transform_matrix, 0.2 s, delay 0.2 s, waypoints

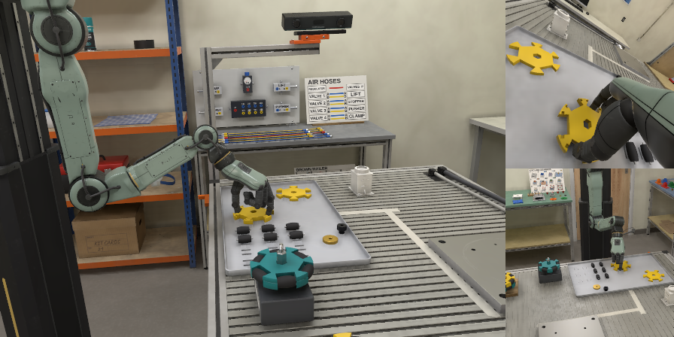R 507 155 22, 1 5 -100, 99 -11 0, 50, tips 20 8 149, 20 102 150, 8 52 85, -14 49 75. Base. Camera 687 -980 517, -15 94 -30, 99 14 -4
matrix: 0.112 0.994 0.009 0.507 0.992 -0.112 0.052 0.155 0.053 0.004 -0.999 0.022; gripper: 0.050; thumb: 0.020 0.008 0.149; index: 0.020 0.102 0.150; middle: 0.008 0.052 0.085; ring: -0.014 0.049 0.075
base: 0.000 0.000 0.000

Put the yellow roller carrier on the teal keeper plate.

matrix: 0.123 0.992 0.009 0.507 0.991 -0.124 0.055 0.153 0.056 0.003 -0.998 0.049; gripper: 0.035; thumb: 0.020 0.021 0.149; index: 0.021 0.090 0.150; middle: 0.008 0.053 0.079; ring: -0.014 0.050 0.071
